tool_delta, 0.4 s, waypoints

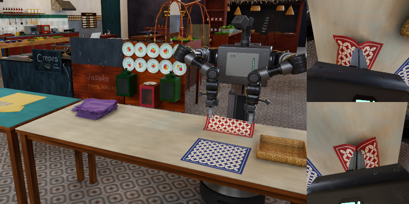R 374 623 1732, 0 100 0, 43 0 90, 2. L 601 623 1627, 0 100 0, -42 0 -91, 2. Base. Camera 689, 0 29 96, 100 0 0

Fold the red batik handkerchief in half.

R500500461500500500498 L500500461500500500498 B500500500
